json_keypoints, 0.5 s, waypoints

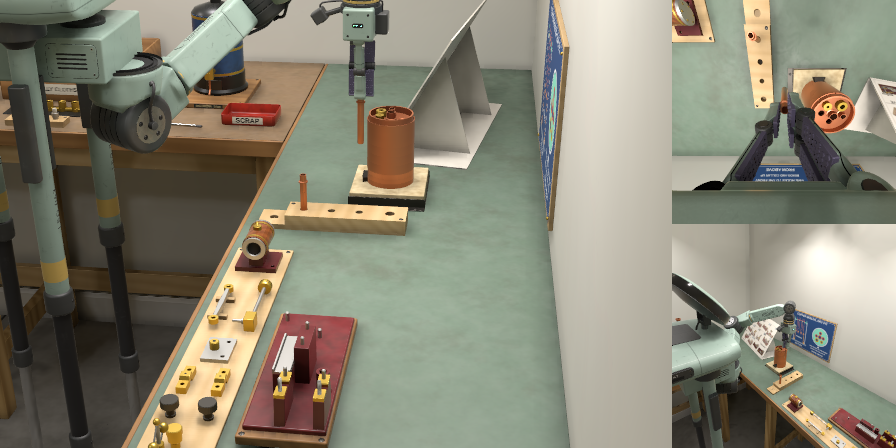R 645 17 237, 0 -1 -100, 1 100 -1, 8. Camera 852 -1664 783, -13 89 -43, 99 14 -1
{"arm": {"points": [645.4, 18.2, 357.4, 644.9, 3.2, 237.5, 645.1, 31.6, 237.3]}}

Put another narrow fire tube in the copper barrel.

{"arm": {"points": [699.3, 96.4, 400.1, 699.3, 86.5, 280.1, 699.4, 106.5, 280.1]}}
